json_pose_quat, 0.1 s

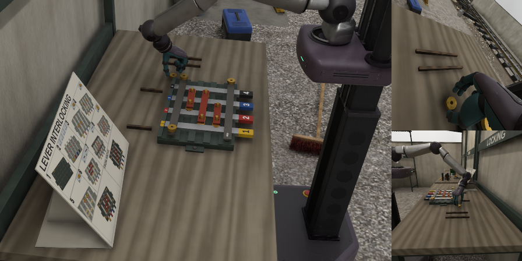R 579 -195 32, 0 0 -100, -77 -64 0, 40, tips 15 19 125, 24 74 126, 7 74 125, -10 40 66, -22 39 59. Base. Camera 513 1410 951, -2 -80 -60, -100 -2 5
{"arm": {"position": [0.579, -0.195, 0.032], "rotation": [0.000, -0.906, 0.423, -0.001], "gripper": 0.040, "thumb": [0.015, 0.019, 0.125], "index": [0.024, 0.074, 0.126], "middle": [0.007, 0.074, 0.125], "ring": [-0.010, 0.040, 0.066], "little": [-0.022, 0.039, 0.059]}, "base": [0.000, 0.000, 0.000]}

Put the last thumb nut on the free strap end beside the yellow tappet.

{"arm": {"position": [0.579, -0.195, 0.017], "rotation": [0.001, -0.906, 0.423, -0.002], "gripper": 0.041, "thumb": [0.016, 0.019, 0.125], "index": [0.024, 0.075, 0.126], "little": [-0.021, 0.039, 0.059]}}
